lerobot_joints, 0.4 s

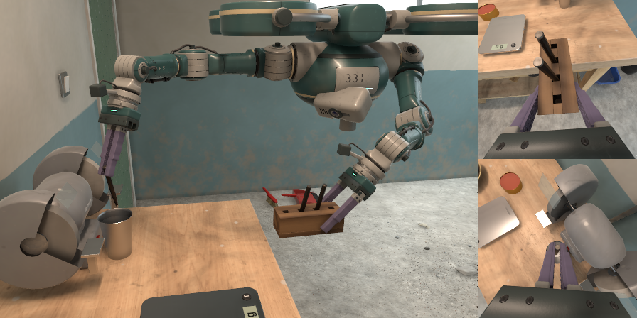R joints 78 89 -76 57 -94 65 5, 306 -641 215, 37 -27 -89, -61 -80 -1, 8. L joints 45 -9 -52 58 60 -63 132, 356 -168 83, 1 -68 -73, -100 0 0, 60. Torso joints 671. Camera 1078 -477 497, -93 15 -33, 16 99 0
{"right_j1.pos": 78.1, "right_j2.pos": 89.0, "right_j3.pos": -75.6, "right_j4.pos": 56.6, "right_j5.pos": -93.7, "right_j6.pos": 64.7, "right_j7.pos": 5.3, "right_grip.pos": 10, "left_j1.pos": 45.1, "left_j2.pos": -8.8, "left_j3.pos": -52.0, "left_j4.pos": 57.8, "left_j5.pos": 59.9, "left_j6.pos": -62.9, "left_j7.pos": 131.5, "left_grip.pos": 75, "t1.pos": 670.7}

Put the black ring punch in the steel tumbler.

{"right_j1.pos": 74.3, "right_j2.pos": 88.8, "right_j3.pos": -78.4, "right_j4.pos": 56.4, "right_j5.pos": -90.1, "right_j6.pos": 59.1, "right_j7.pos": 5.3, "right_grip.pos": 0, "left_j1.pos": 45.1, "left_j2.pos": -8.6, "left_j3.pos": -51.8, "left_j4.pos": 58.0, "left_j5.pos": 60.2, "left_j6.pos": -62.8, "left_j7.pos": 131.3, "left_grip.pos": 62, "t1.pos": 670.8}
